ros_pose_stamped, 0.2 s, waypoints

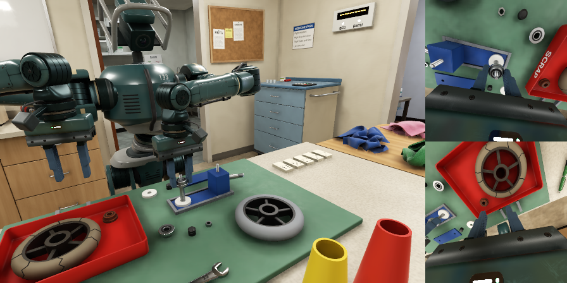R 427 -259 154, -1 0 -100, -26 -97 1, 42. L 462 -34 86, 0 -1 -100, 2 -100 1, 32. Base. Camera 970 -215 360, -83 46 -31, 49 87 -5
right_pose: {position: {x: 0.4265, y: -0.2589, z: 0.1544}, orientation: {x: 0.991, y: -0.132, z: -0.002, w: 0.003}}
right_gripper: {position: 0.0419}
left_pose: {position: {x: 0.4620, y: -0.0338, z: 0.0861}, orientation: {x: 1.000, y: 0.008, z: 0.000, w: 0.003}}
left_gripper: {position: 0.0322}
base: {forward: 0.0000, left: 0.0000, turn_left: 0.000}

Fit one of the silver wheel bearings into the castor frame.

right_pose: {position: {x: 0.4263, y: -0.2587, z: 0.1545}, orientation: {x: 0.990, y: -0.139, z: -0.003, w: 0.004}}
left_pose: {position: {x: 0.4617, y: -0.0329, z: 0.0651}, orientation: {x: 1.000, y: 0.008, z: -0.001, w: 0.002}}
left_gripper: {position: 0.0000}
base: {forward: 0.0001, left: 0.0005, turn_left: 0.000}
